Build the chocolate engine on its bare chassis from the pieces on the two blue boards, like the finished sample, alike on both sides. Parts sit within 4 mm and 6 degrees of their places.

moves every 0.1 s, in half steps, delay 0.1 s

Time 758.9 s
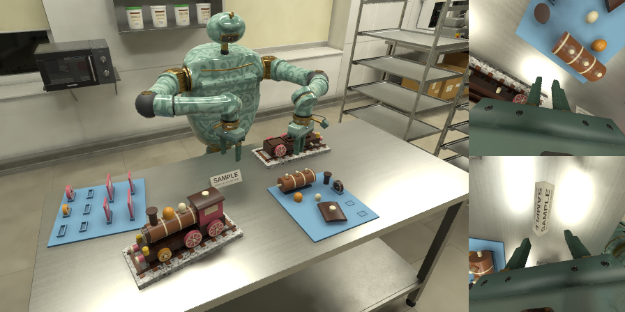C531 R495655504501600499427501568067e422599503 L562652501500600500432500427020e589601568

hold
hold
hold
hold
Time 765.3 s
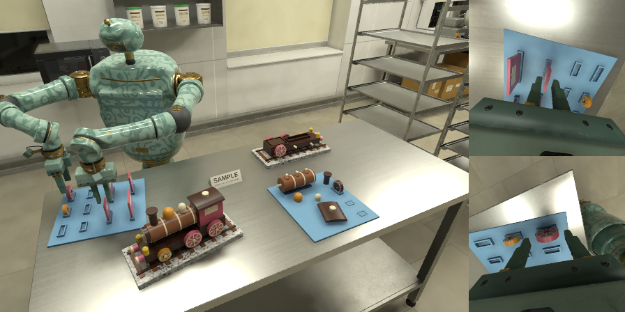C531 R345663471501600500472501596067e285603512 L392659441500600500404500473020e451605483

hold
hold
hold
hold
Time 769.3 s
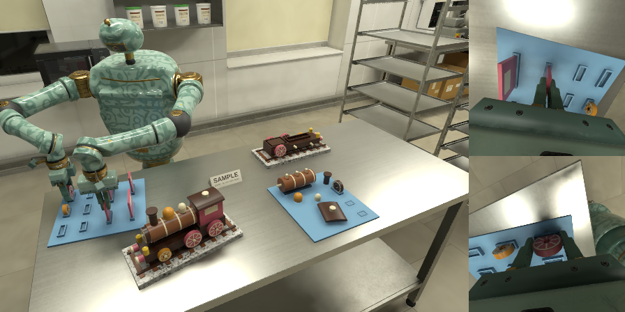C531 R345674470501600499473501596052e286609512 L392667441500600500404500473005e450609483

L499496502
R502490501 L499488502
R502476501 L501474503
R502456501 L502452501
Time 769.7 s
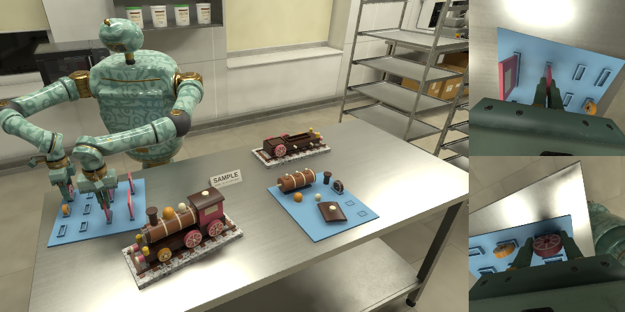C531 R346672470501600499472501596052e286608512 L392664441500600500404500473005e450608483

R504442500500498500500 L507434499500502500500
R520444500500492500500 L529432499500512500500
R541452496500484500500 L554436497500520500500
R568462490500472500500 L578440492500530500500
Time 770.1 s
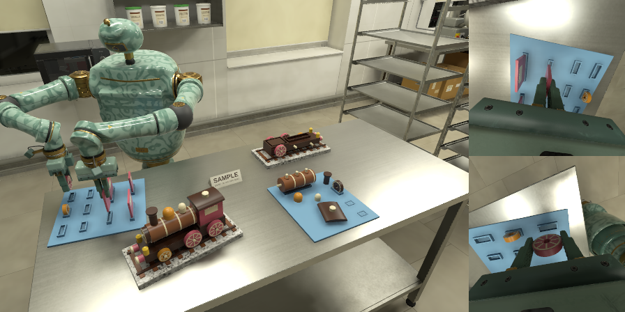C531 R350661470501600499466501594052e289602510 L398650440500600499402500480005e456600483

R586468488500464500500 L589446491501536498500
R596468485500462500500 L600460491501540498500
R596470485500462500500 L604474491501542498500
R586472488498464499500 L597482492501538498500
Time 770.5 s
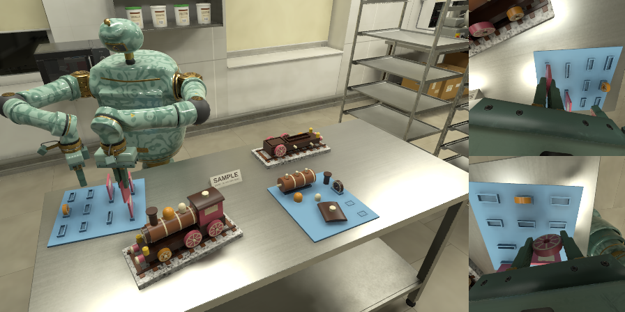C531 R369654467500600500442500582052e305597502 L418642438500600500400500509005e471598485

R569478491498470499500 L579486493500532500500
R546484494498480499500 L554490495500522500500
R528490497501488498500 L533494499501514498500
R514494497 L515498500
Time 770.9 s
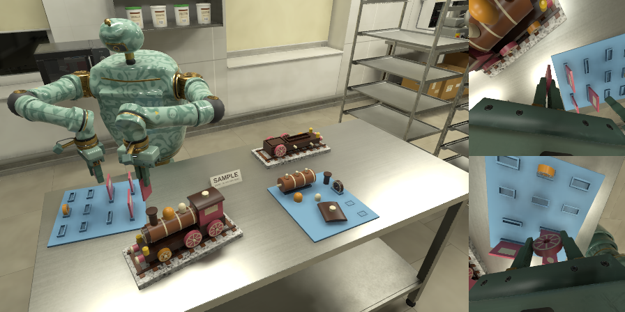C531 R380651465501600500430501571052e315594499 L431640437500600500404500526005e480598488

hold
hold
L499498502
hold
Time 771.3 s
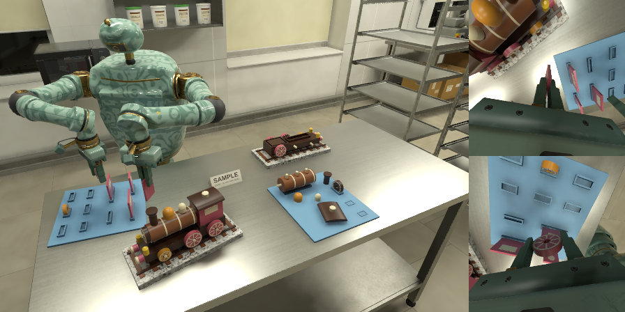C531 R381650465501600500429501571052e316594499 L432640437501600500404501527005e480598488

hold
hold
hold
hold
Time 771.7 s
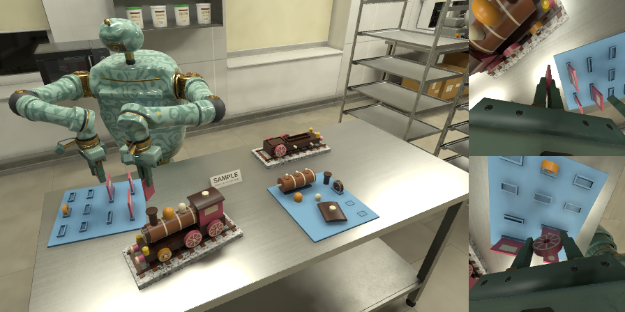C531 R381651465501600500429501571052e316594499 L432640437501600500404501527005e480598488

R499498502
hold
hold
hold
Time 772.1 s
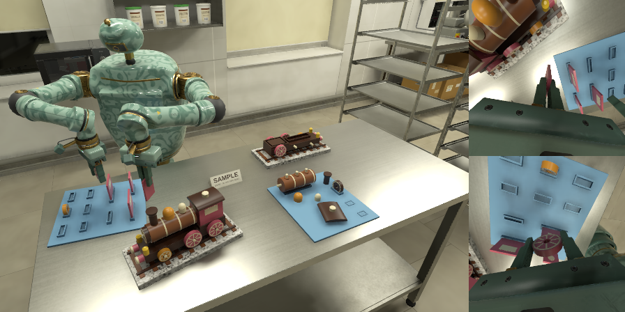C531 R381650465501600500429501571052e316594499 L432640437501600500404501527005e480598488

hold
hold
B498504504
B495511513
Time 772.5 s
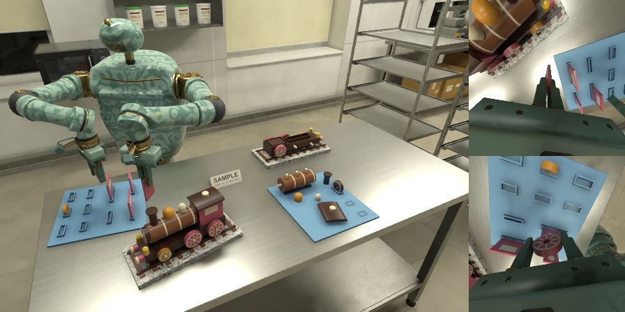C531 R381651465501600500429501570052e316594498 L432640437501600500404501527005e481598489

B490521525
B486530535
B482536543
R503498503499500502500 B480541548
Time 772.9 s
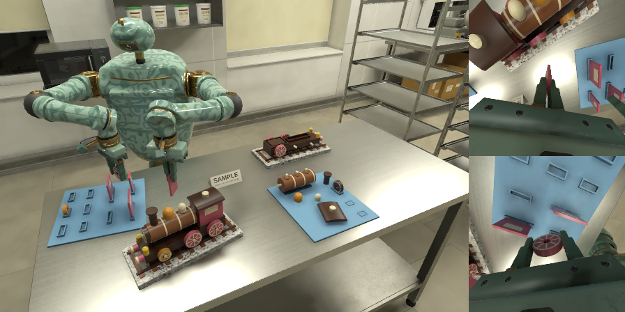C531 R406651469501600500422501563052e338594496 L460640445501600500401501517005e502598502

B478543551
B478544552
B479542551
B481538545
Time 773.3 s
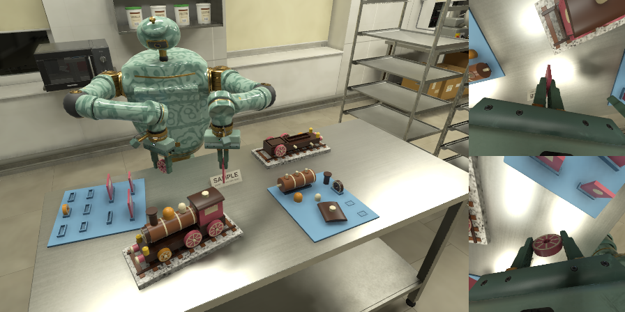C531 R444650480500600500414500551052e372594496 L500640465501600500400501502005e534598527

B484532537
B489524528
B493515518
B497507509
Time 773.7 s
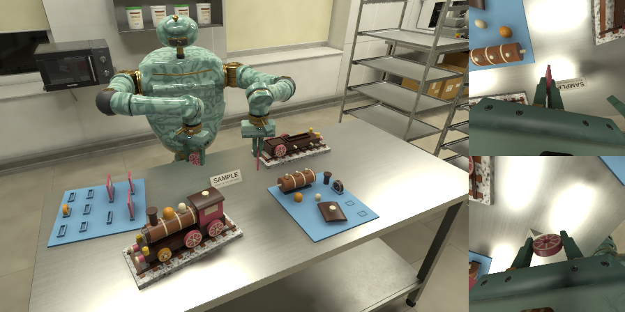C531 R465650489500600500410500543052e392594498 L522640479501600500400501493005e550598544

B500509510
B502520523
B503534538
B503546551
